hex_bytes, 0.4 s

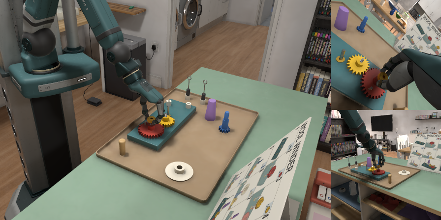R -22 555 865, 3 100 0, 84 -3 -54, 21, tips 15 27 125, 21 62 125, 4 62 125. Camera 640, 2 52 86, 100 -4 0

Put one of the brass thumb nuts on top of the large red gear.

8057FF844800800800F25800800800800800800800800800
